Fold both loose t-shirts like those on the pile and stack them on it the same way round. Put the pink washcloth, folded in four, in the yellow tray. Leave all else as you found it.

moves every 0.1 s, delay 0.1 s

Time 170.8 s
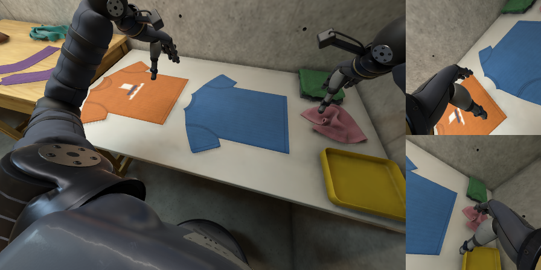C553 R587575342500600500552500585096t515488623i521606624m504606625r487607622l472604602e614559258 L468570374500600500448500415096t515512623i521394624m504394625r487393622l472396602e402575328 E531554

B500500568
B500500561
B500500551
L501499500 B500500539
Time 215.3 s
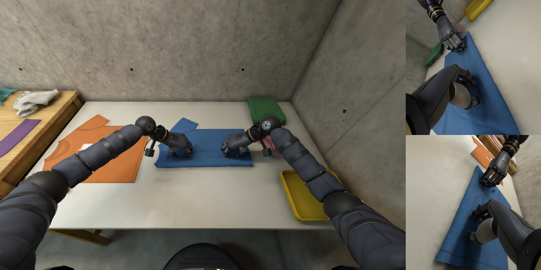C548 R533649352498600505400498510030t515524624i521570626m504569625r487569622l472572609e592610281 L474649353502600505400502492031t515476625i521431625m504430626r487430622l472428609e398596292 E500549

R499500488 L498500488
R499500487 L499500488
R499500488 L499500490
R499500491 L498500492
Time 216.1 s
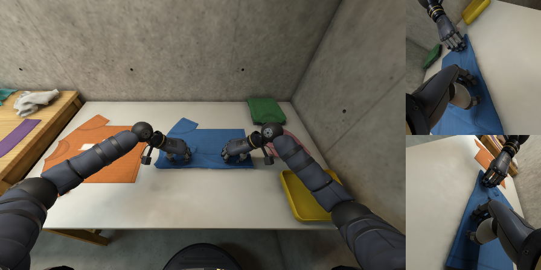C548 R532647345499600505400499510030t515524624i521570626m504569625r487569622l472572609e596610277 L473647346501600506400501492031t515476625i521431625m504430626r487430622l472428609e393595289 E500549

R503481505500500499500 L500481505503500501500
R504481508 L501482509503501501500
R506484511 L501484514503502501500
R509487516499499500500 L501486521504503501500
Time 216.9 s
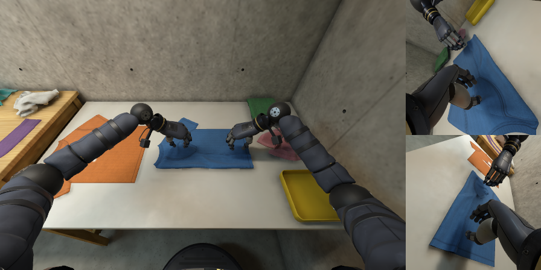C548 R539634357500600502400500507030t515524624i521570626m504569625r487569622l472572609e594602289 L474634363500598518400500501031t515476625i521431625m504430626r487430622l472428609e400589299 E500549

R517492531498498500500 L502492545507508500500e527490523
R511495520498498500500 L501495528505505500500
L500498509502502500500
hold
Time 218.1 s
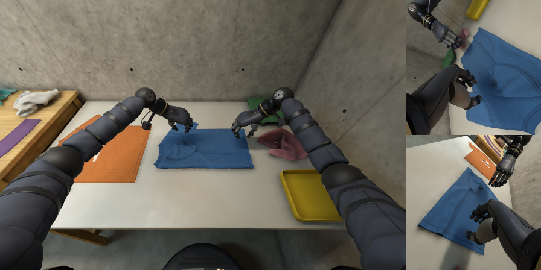C548 R544631367500600499400500505030t515524624i521570626m504569625r487569622l472572609e590596296 L474631378502597526400500510031t515476625i521431625m504430626r487430622l472428609e408586305 E500549

B504500500
B517500500
B532500500
B541500500
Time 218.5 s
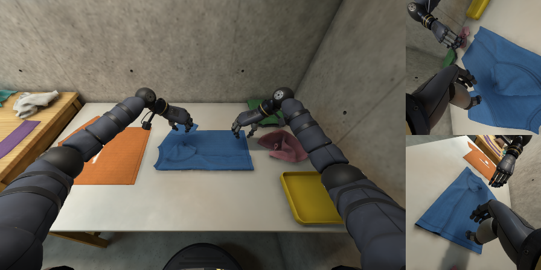C548 R544630368500600500400500505030t515524624i521570626m504569625r487569622l472572609e590596298 L475630379503596526400500510031t515476625i521431625m504430626r487430622l472428609e408587307 E500549

B541500500
B531500500
B515500500
hold
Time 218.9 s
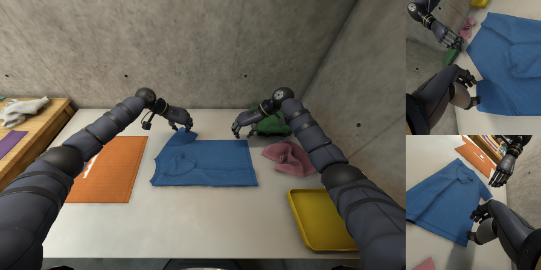C549 R544632365500600498400500504030t515524624i521570626m504569625r487569622l472572609e590596292 L475632376503597524400500510031t515476625i521431625m504430626r487430622l472428609e408586301 E500549

hold
hold
hold
hold
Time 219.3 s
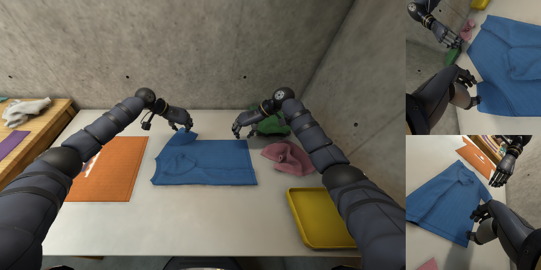C548 R544630368500600500400500505030t515524624i521570626m504569625r487569622l472572609e591596298 L475630379503596526401500510031t515476625i521431625m504430626r487430622l472428609e408587307 E500549

hold
hold
hold
hold
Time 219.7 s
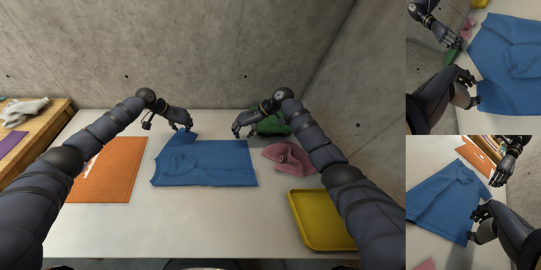C548 R544631367500600499400500505030t515524624i521570626m504569625r487569622l472572609e590596296 L475631378503597526400500510031t515476625i521431625m504430626r487430622l472428609e408586305 E500549

hold
hold
Re500503501 Le499502501
R500498499e501506502 L500498499e499505501
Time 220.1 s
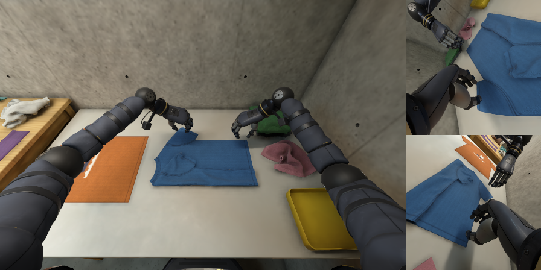C548 R544631367500600499400500505030t515524624i521570626m504569625r487569622l472572609e590596296 L475631378502597525400500510031t515476625i521431625m504430626r487430622l472428609e408586305 E500549

Re502507503 Le498507502
Re502509503 Le498508502
Re501511503 Le498509502
Re501512504 Le498510503
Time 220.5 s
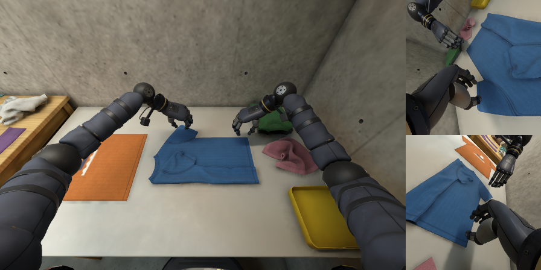C548 R544624367500600499400500505030t515524624i521570626m504569625r487569622l472572609e591594297 L475625378502597526400500510031t515476625i521431625m504430626r487430622l472428609e407584306 E500549

Re502512504 Le498511503
Re501512505 Le498512503
Re501512505 Le499512503
Re501512505 Le499511503
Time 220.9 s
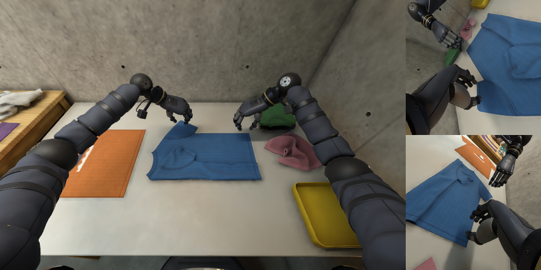C548 R544616367500600499400500505030t515524624i521570626m504569625r487569622l472572609e592591299 L475616378503597526400500510031t515476625i521431625m504430626r487430622l472428609e406580307 E500549

Re500512505 Le499511503
Re500512505 Le499511503
Re500510504 L500500500e500510503
R500501500e500508503 Le500508502
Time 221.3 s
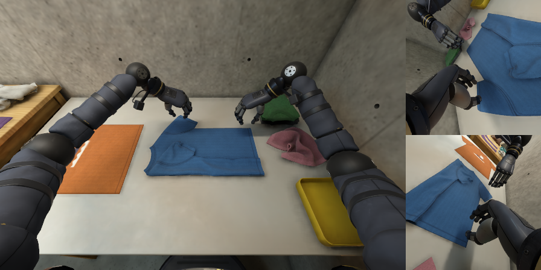C548 R544607367500600499400500505030t515524624i521570626m504569625r487569622l472572609e592587301 L474608378502597525400500510031t515476625i521431625m504430626r487430622l472428609e406576308 E500549

Re500507503 Le500506502
hold
L500501500
Re500502501 Le500502500
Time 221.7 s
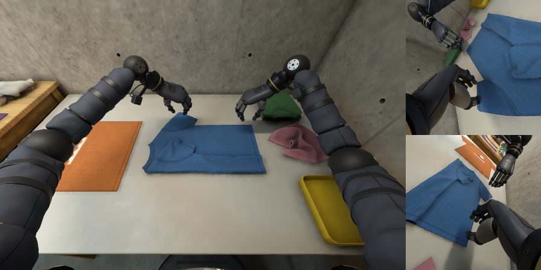C548 R544604367500600499400500505030t515524624i521570626m504569625r487569622l472572609e592586302 L474604378503597526400500510031t515476625i521431625m504430626r487430622l472428609e406575309 E500549

hold
hold
hold
hold
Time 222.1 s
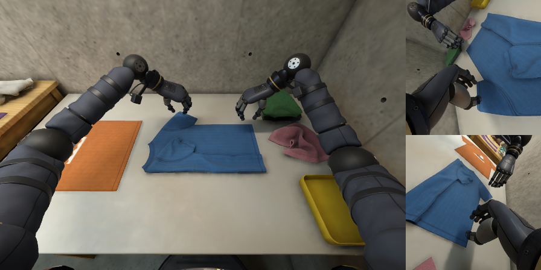C548 R544603367500600499400500505030t515524624i521570626m504569625r487569622l472572609e592585302 L475603378503597526400500510031t515476625i521431625m504430626r487430622l472428609e406574309 E500549

R501507507 L500506511500502500500
R503514514500500501500 L500512523501505499500
R504517517 L501515527501505499500
R503516515 L500516525501504499500
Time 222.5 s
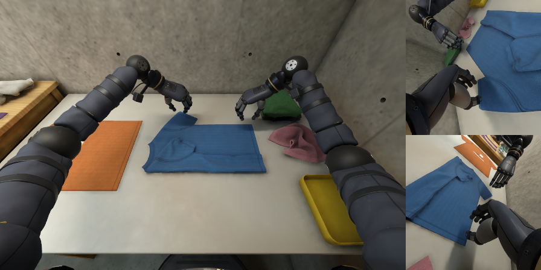C548 R545608372499600499400499505030t515524624i521570626m504569625r487569622l472572609e590585303 L475607386505596526401501515031t515476625i521431625m504430626r487430622l472428609e413574312 E500549

R502514511501500501500 L500515520501503499500
R502514509 L500514516501502499500
R501515508 L500514514
R500516507 L500515512
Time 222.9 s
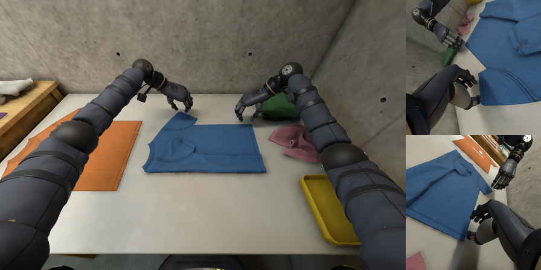C548 R546614376498600500400498505030t515524624i521570626m504569625r487569622l472572609e587585305 L475614394507596526402502518031t515476625i521431625m504430626r487430622l472428609e422573316 E500549

R500516505 L500516510500500499500
R501514503 L501515507
R501508501 L501509503
R500503500 L500503501
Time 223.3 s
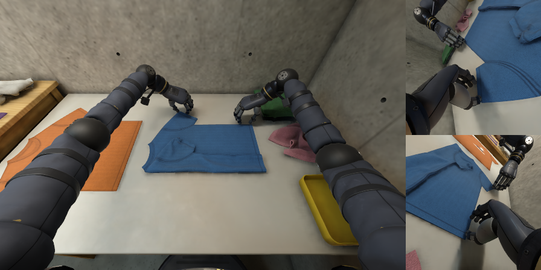C548 R546620378498600500400498505030t515524624i521570626m504569625r487569622l472572609e585586305 L475620397508596526402503519031t515476625i521431625m504430626r487430622l472428609e428573317 E500549

hold
hold
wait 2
L500499500
hold
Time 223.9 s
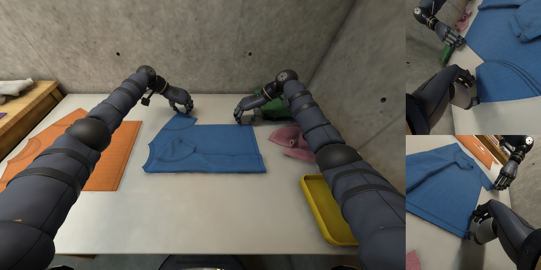C548 R546620378498600500400498505030t515524624i521570626m504569625r487569622l472572609e585586305 L475620397508596526402503518031t515476625i521431625m504430626r487430622l472428609e428573317 E500549

L500499499
L500499499
hold
hold
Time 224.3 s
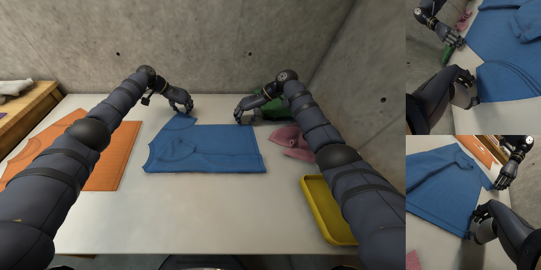C548 R546620378498600500400498505030t515524624i521570626m504569625r487569622l472572609e585586305 L475619397508596526402503518031t515476625i521431625m504430626r487430622l472428609e428573317 E500549

R500503499501500500500 L500503500
R500506498503500500500 L501506500
R501507498504500500500 L501508499
R501506499503500500500 L501506499
R500504499 L500503499
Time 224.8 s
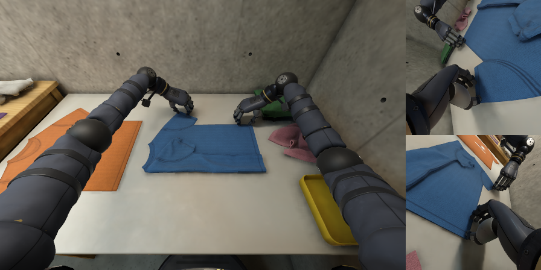C548 R546622377498600504400498504030t515524624i521570626m504569625r487569622l472572609e587589303 L475622396508596526402503518031t515476625i521431625m504430626r487430622l472428609e428574316 E500549

hold
R500503500500500500500t501500500
L500502501
Lt500499500
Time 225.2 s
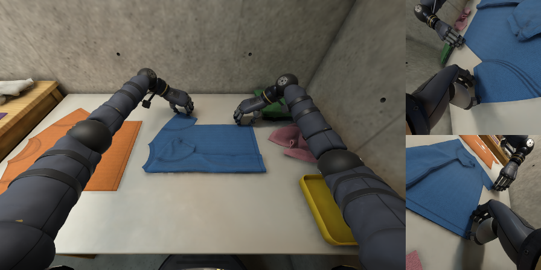C548 R546622378498600505400498505030t514524624i521570626m504569625r487569622l472572609e587589303 L476622397508596526402503518031t515476625i521431625m504430626r487430622l472428609e428574317 E500549

Ri500499500
Rt502500500
hold
Rt501505500i500494500m500496500r500494500l500495500 Lt500494500i500504501m500506500r500505500l500505500
hold
Ri500494500m500496500r500494500l500495500 Lt500494500i500505500m500506500r500505500l500505500
Rt500504500i500493499m500496500r500494500l501495500 Lt500495499i500508499m500506499r500505500l500505500
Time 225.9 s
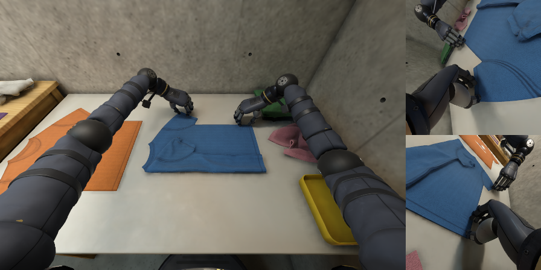C548 R546622378498600505400498505023t515527624i521565626m504566625r487564622l472568609e587589303 L476622397509596526402504519022t515471625i521433626m504436626r487435622l472432609e428574317 E500549

Rt500504500m500496500r500494500l500495500 Lt500495500i500508500m500506500r500505500l500505500
Rt500504500i500494500m500496500r500494500l500495500 Lt500496500i500506500m500505500r500505500l500505500
Rt500505500i500495500m500496500r500494499l500496500 Lt500496500i500507499m500505500r500505500l500505500
Rt500505500i500495500m500496500r500494500l500495500 Lt500495500i500508499m500506500r500505500l500505500
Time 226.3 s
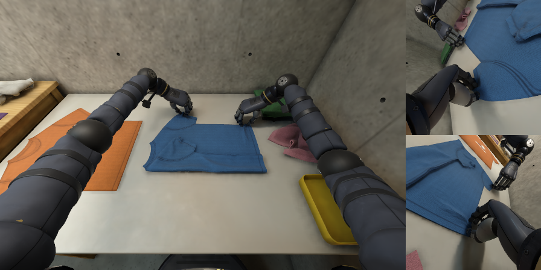C548 R546622378498600505400498505015t515531624i521559626m504561625r487557622l472562609e587589303 L476622397509596526402504519010t515466625i521440626m504442626r487440622l472438609e428574317 E500549

Rt500505500i500493499m500495500r500494500l500495500 Lt500495500m500505500r500505500l500505500
Rt500505500i500494500m500495500r500495500l500495500 Lt500495500i500506500m500505500r500506500l501505500
Rt501506500i500494500m500495500r500494500l501495500 Lt500495500i500506500m500506500r500506500l501505500
Rt501506500i500494499m500495500l501495500 Lt500493499i500507498m500506499r500506500l500505500
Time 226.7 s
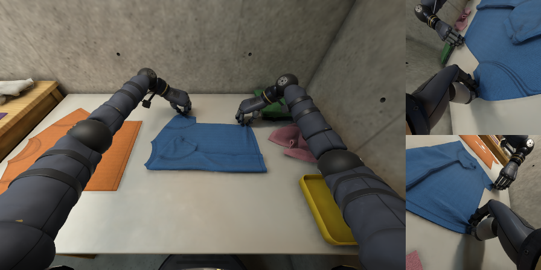C548 R546622378498600505400498505004t514536625i521554626m504555625r487550622l472556609e587589303 L476622397509596526402504519000t515462625i521447626m504448626r487447622l472444609e428574317 E500549

Rt500506500i500493498m500495500l500495500 Lt500492499m500505499r500505500l500505500
Rt500507499m500495500l500496500 Lt501487496i500508497m500504498l500504500
Rt500503499i499497499m500495500 Lt503472488i499515494m501507496
Rt501514496i499491497m500498499 Lt505459479i497522490m501511494
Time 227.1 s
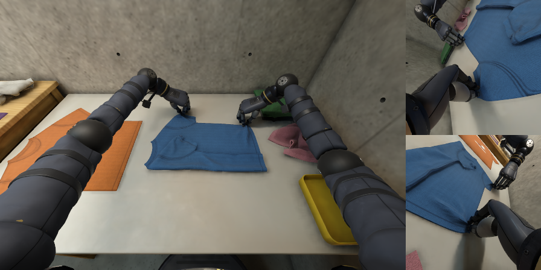C548 R546622378498600505400498505000t515539626i522552626m504549625r487547622l472550609e587589303 L476622397508596526402503518000t515463626i522450626m504451626r487453622l472450609e428574317 E500549

Rt503528488i498483493m501495496 Lt505458477i495522489m501511494l500501500
Rt506540479i497476489m501492495 Li493520490
Rt506540478i498475488m501492495 Li495521489m500511494
Li496522489
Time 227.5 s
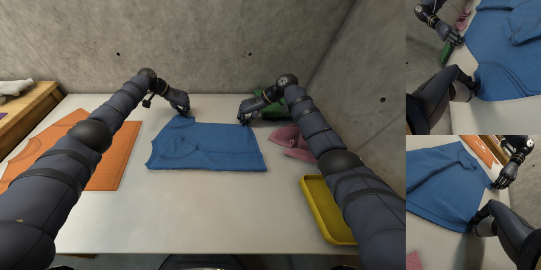C548 R546622378498600505400498505000t513541625i519552626m505546623r487547622l472549609e587589303 L476622397508596526402503519000t513460625i522450625m504452625r487453622l472451609e428574317 E500549

hold
hold
hold
R500499498504500499500 L499494497502499500500
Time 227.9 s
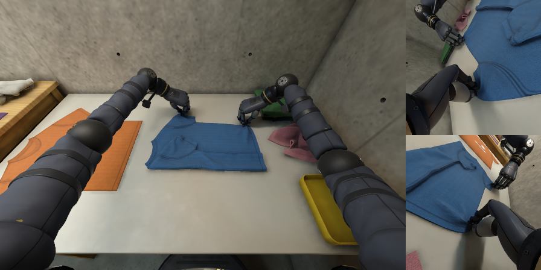C548 R546622378498600505400498505000t514541625i522552626m507546623r487547622l472549609e587589303 L476622397508596526402503519000t513459625i522450626m504452625r487453622l472451609e428574317 E500549

R500495496508500499500 L499485493505499500500
R500492495510500500500 L499480488506498500500e467505489
R500491494510500500500 L500479485506498499500
R500493493510500500500 L500482483507497499500
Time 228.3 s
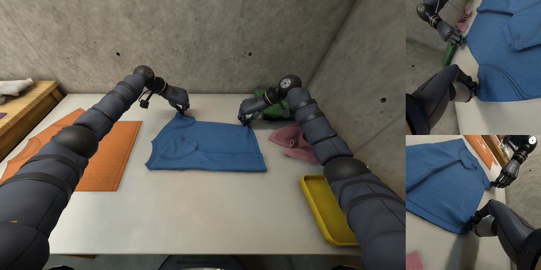C548 R546620376499598519400498504000t514541625i522552626m507546623r487547622l472549609e592593297 L475615392508594534401502516000t513459625i522450626m504452625r487453622l472451609e416577312 E500549

R500494493510500500500 L499485482507496500500
R500494492510500499500 L499485478507496500500
R499494490511500499500 L500486474508495500500
R500494489511500499500 L500487471509494500500
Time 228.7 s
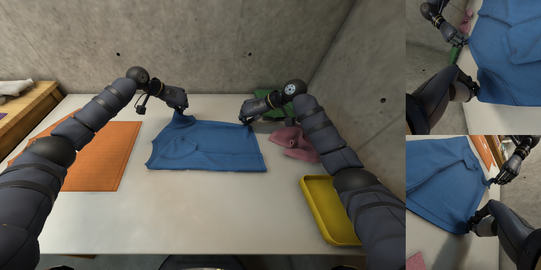C548 R546617373500594534400499504000t515542625i522552626m507546623r487547622l472549609e598597290 L475608383505589545400501509000t513459625i522450626m504452625r487453622l472451609e403580305 E500549

R500495488511499499500 L500488468510493500500
R500497488510499499500 L500491467510493500500
R500499488510499499500 L501494468509493500500
R500500489510499500500 L501499469508492500500
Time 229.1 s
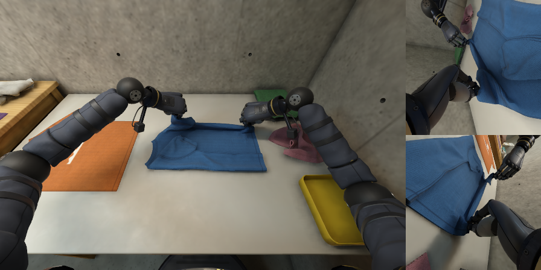C548 R546615368501587548400500503000t515542625i522552626m507546623r487547622l472549609e603600283 L474604370499581558400500499000t513459625i522449626m504453625r487453622l472451609e391582296 E500549

R501501489510499500500 L501503470507492501500
R500502489510499500500 L501506471506492501500
R500502489509499500500 L501507472506492501500
R500503490509499500500 L500508473506493501500
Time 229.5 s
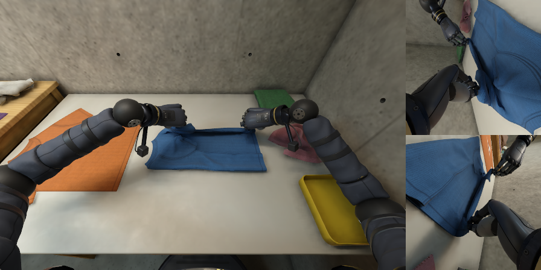C548 R546615364501579561400500501000t515542625i522552626m507547623r487547622l472549609e607603274 L474606358491575565401500486000t513459625i522449626m504453625r487453622l472451609e387586289 E500549

R501503490508500500500 L500509475505493501500
R500504490507500500500 L500510477504493501500
R500504491507500500500 L501510478504494501500
R501504491507500500500 L501511479503495501500
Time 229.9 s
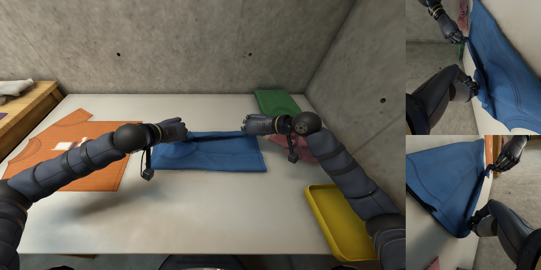C548 R546616360501572570400500501000t515542625i522553626m507547623r487547622l472549609e609605266 L474609347483570569403500477000t513459625i522449626m504453625r487453622l472451609e386592283 E500549

R501504491507500500500 L500512480503495501500
R501505492506500500500 L500513482503496501500
R501505493505500500500 L500513484502497501500
R500503495 L500509490501498501500
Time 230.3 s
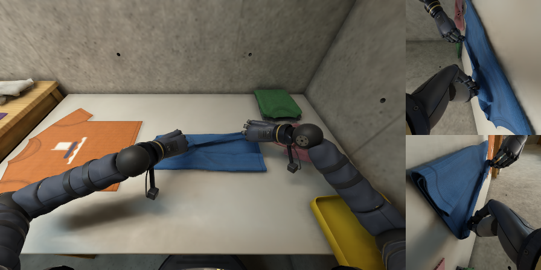C548 R546618357500565576400499501000t515542625i522553626m507547623r487547622l472549609e611606259 L474615340478567571404500471000t513458625i522449626m504453625r487453622l472451609e386598278 E500549

Rt505537479
hold
hold
hold
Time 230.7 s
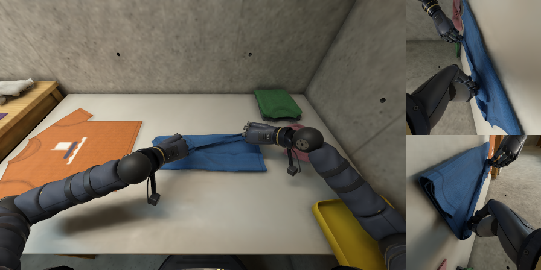C548 R546618357501565576400500501000t515542625i522553626m507547623r487547622l472549609e611607259 L474616339478567571404500470000t513458625i522449626m504453625r487453622l472451609e386598278 E500549

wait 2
R500500500496500500500 L499501498498500499500
R500499499491500500500 L499502496496501498500
R500500498489500499500 L499502495496502498500
R500500498489500500500 L500502495496502499500
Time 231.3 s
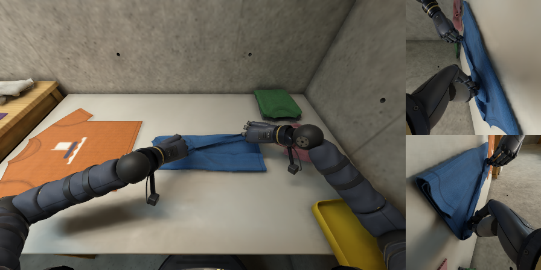C548 R546618356501571571400500501000t515542625i522553626m507547623r487547622l472549609e611605262 L474616338480570569404500471000t513458625i522449626m504453625r487453622l472451609e385597277 E500549

R500500498489500500500 L500502495495501499500
R500500498490500500500 L500502496496501499500
R500500499494500500500 L499502498498501499500
L499501499
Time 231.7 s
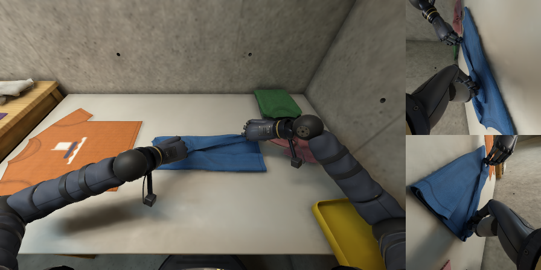C548 R546619355500580559400500501000t515542625i522553626m507546623r487547622l472549609e611603267 L474617335482574565404500473000t513458625i522449626m504453625r487453622l472451609e384596277 E500549

hold
hold
hold
hold
Re500498499 Le499495501
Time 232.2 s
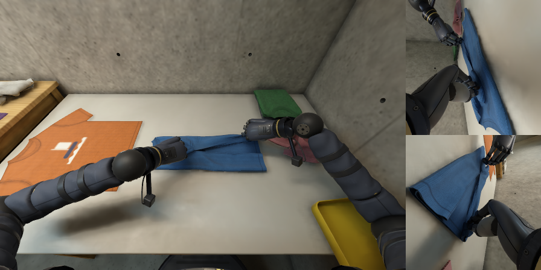C548 R546619355501581559400500501000t515542625i522553626m507546623r487547622l472549609e611603267 L474617335482574565404500474000t513458625i522449626m504453625r487453622l472451609e384596277 E500549

Re499495498 L500501500e499493499
R500501500e499493496 Le500492497
Re498491495 Le500492495
Re498489495 Le501490494
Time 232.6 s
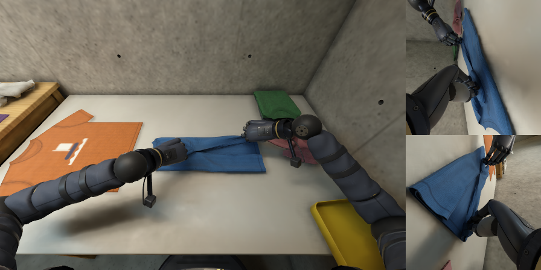C548 R546622355500581559400500501000t515542625i522553626m507546623r487547622l472549609e610604266 L474621336482574565404500473000t513458625i522449626m504453625r487453622l472451609e384596276 E500549

Re498488494 Le501489493
Re497487494 Le501488493
R500501499e497486494 Le501487493
Re497486494 Le502487493
